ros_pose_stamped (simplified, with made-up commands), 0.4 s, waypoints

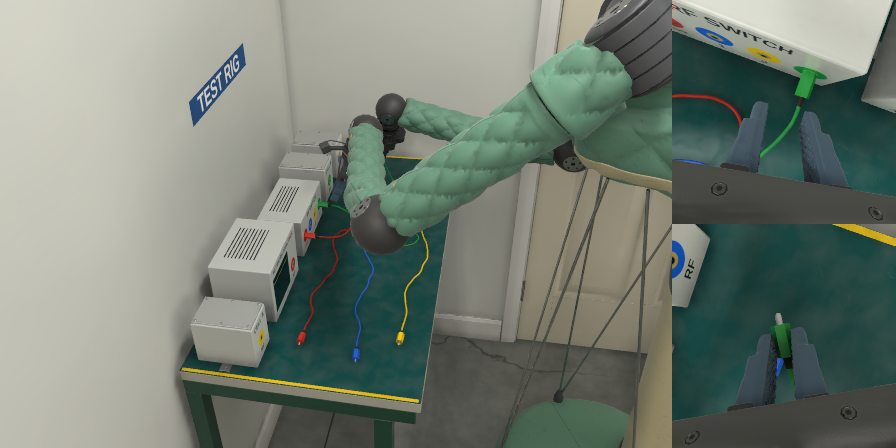R 773 -323 864, 31 -27 -91, -67 -74 0, 14. L 786 -60 881, 39 15 -91, 37 -93 1, 28. Base. Camera 23 1317 1878, 40 -72 -57, -89 -46 -5
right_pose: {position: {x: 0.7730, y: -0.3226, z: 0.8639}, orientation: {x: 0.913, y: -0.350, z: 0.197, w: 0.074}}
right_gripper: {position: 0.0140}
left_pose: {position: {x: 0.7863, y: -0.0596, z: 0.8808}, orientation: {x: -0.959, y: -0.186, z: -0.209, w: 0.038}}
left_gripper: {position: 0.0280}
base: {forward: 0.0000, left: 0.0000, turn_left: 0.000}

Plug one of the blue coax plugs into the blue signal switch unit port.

right_pose: {position: {x: 0.7838, y: -0.2618, z: 0.8671}, orientation: {x: 0.968, y: -0.139, z: 0.207, w: 0.029}}
right_gripper: {position: 0.0000}
left_pose: {position: {x: 0.7103, y: 0.0604, z: 0.8830}, orientation: {x: -0.894, y: -0.396, z: -0.192, w: 0.082}}
base: {forward: 0.0002, left: 0.0000, turn_left: 0.000}
